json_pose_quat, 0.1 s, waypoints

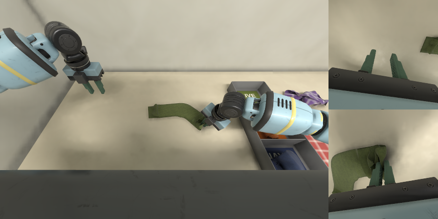R 464 -203 819, 19 17 -97, -73 -63 -25, 7. L 531 287 984, 1 0 -100, 1 -100 0, 36. Base. Head 0 54. Camera 165 0 1348, 59 0 -81, 0 -100 0
{"right": {"position": [0.464, -0.203, 0.819], "rotation": [0.116, -0.901, 0.414, -0.052], "gripper": 0.007}, "left": {"position": [0.531, 0.287, 0.984], "rotation": [0.002, -1.000, -0.004, -0.004], "gripper": 0.036}, "base": [0.000, 0.000, 0.000], "head": [0.001, 0.940]}

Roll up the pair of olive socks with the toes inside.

{"right": {"position": [0.466, -0.202, 0.818], "rotation": [0.114, -0.901, 0.415, -0.048], "gripper": 0.004}, "left": {"position": [0.531, 0.287, 0.983]}, "head": [0.001, 0.928]}
